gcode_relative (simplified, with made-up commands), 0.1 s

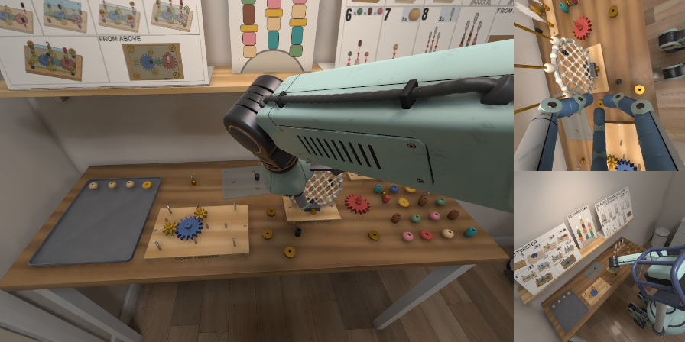R 428 104 160, 30 -33 -89, -64 62 -45, 15, tips 0 -19 145, 12 7 145, -12 7 144. Base. Head -3 42. Camera 105 206 518, 74 -4 -67, -5 -100 0

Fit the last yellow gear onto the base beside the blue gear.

G91 G1 X0.6 Y-15.4 Z1.9 A-1.0 B-0.6 C0.1 S0.6
M100 (thumb) 0.0 2.4 -1.1
M100 (index) -2.8 -1.9 -1.3
M100 (middle) 2.9 -2.0 -1.3
